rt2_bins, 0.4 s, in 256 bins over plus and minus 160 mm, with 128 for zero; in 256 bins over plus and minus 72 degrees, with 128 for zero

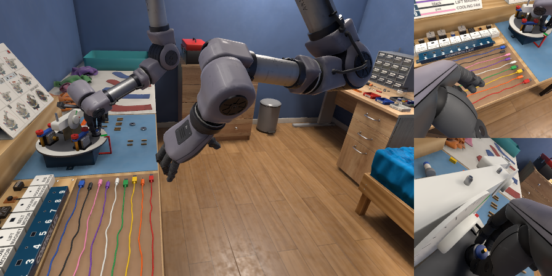R 202 -383 95, -2 -4 -100, -57 -82 4, 19, tips 14 27 124, 22 62 125, 5 61 125, -12 43 56, -28 40 51. L 180 211 269, -53 -26 -81, -77 55 32, 96, tips 15 12 123, 26 -105 124, 5 -106 125, -16 -106 122, -40 -102 103. Base. Camera 493 598 568, -60 -65 -46, -75 66 5

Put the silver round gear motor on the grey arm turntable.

0 128 128 128 128 128 128 195 125 103 137 129 142 133 128 141 134 128 128 128 128 128 128 128 128 128 128 128 128 0 128 128 128 128 128 128 128 128 128 128 128 128 128 128 128 128 128 128
